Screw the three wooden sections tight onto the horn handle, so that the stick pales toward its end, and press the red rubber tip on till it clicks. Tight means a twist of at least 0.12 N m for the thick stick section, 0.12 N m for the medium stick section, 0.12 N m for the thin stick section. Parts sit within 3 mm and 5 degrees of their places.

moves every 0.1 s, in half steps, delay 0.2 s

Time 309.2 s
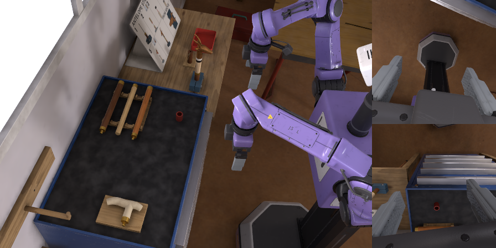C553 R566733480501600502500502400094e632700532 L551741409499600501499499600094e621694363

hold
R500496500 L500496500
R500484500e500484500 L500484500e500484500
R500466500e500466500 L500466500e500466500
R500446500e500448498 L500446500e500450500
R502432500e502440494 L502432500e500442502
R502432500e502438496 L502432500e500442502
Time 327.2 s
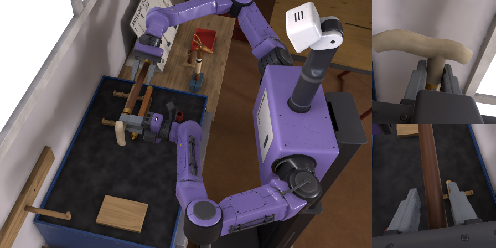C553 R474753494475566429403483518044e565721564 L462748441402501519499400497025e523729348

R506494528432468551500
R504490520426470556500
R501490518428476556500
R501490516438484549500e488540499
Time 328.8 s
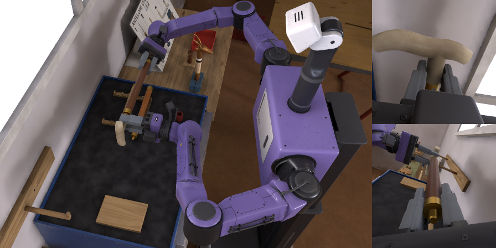C553 R475752501481499402417446517023e570738567 L462748441402501519498400497025e523729348

R502498498499500492500
R502500498490500453500
R502500498481498405500
R502500498471498366500
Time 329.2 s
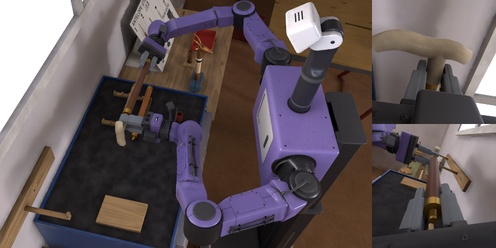C553 R475752501481499402415451517023e570738567 L462748441402501519498400496025e523729348

R502498498468498348500
R502498500467498340500
R502498500467498338500
R502500500467498338500
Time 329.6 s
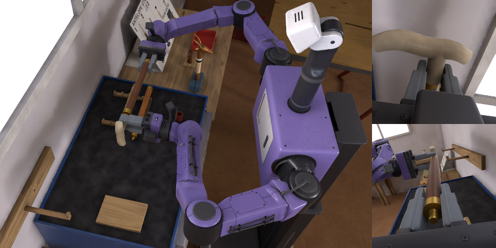C553 R477753501480497402408534518023e570737567 L462748441402501519498400496025e523729348

R500500500467498338500
R500500500467498338500
R500500500467498336500
R500500500467498336500
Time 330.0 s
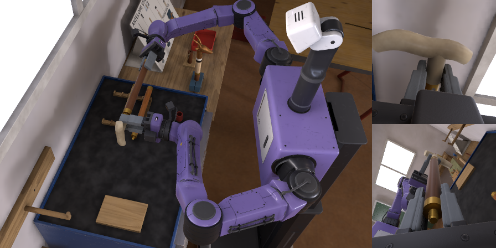C553 R479752500478497402457590507023e570736567 L462748441402501519498400497025e523729348

R500500498467498336500
R500500498467498336500
R502500498467498338500
R502500498467498338500
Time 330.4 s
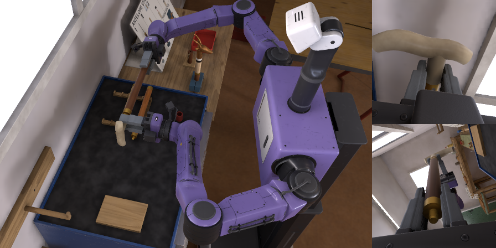C553 R479750500477498403551585486023e570736567 L462748441402501519498400497025e523729348

R502500498467498338500
R502500498467498336500
R502500498467498336500
R502500498465498336500
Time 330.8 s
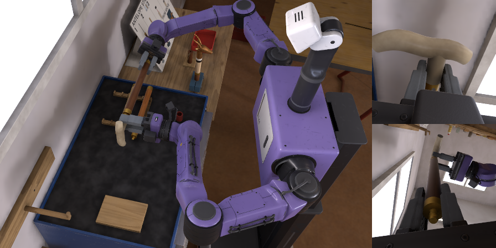C553 R478748500477500403596513477023e570736567 L462748441402501520498400498025e523729348

R502500498465498338500
R502500498465498338500
R502500498467496338500
R502500498465496336500
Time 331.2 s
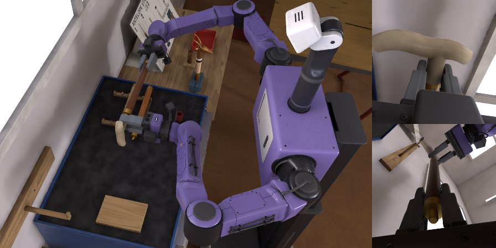C553 R476748501478501402571432483023e570737567 L462748441402501520498400497025e523729348

R502500498468496352500
R502500498487498433500
R502500498506500528514e500510500 Le498500504
R502500500522500607512
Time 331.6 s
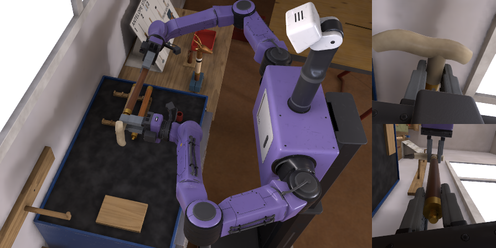C553 R475749501480501402515401496023e570737567 L462748441402501520498400497025e523729348

R500500500529500644500
R500498502532500658500
R500498500533502662500
R500498500533502664500
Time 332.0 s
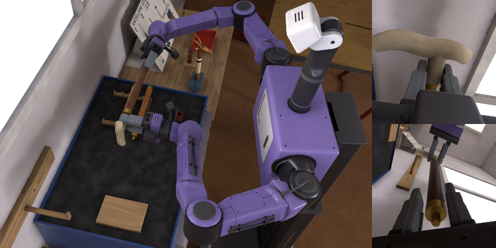C553 R477748500479501402576437483035e570738567 L462748441402501519498400497025e523729348

R502498498533502666500
R502498500535502666500
R502500500535502664500
R500500500533502664500
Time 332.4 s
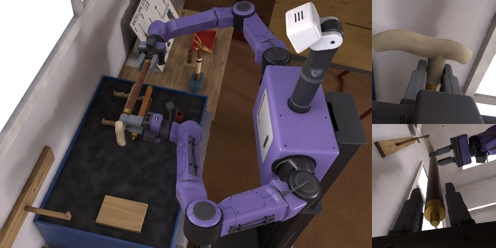C553 R479748500477500403595522478035e570739567 L462748441402501519498400497025e523729348

R500500500533502664500e500512498
R500500500533502664500
R500500500533502664500
R502500500533502664500
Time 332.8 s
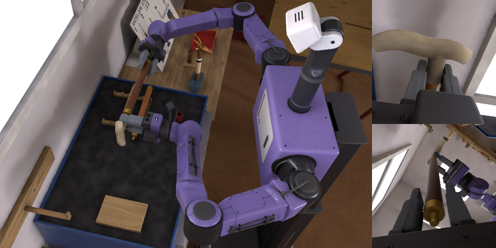C553 R480750500477498403552584486035e570740567 L462748441402501519498400497025e523729348

R502500500533502664500
R500500500533502666500
R500500500533502664500
R500498500533502664500
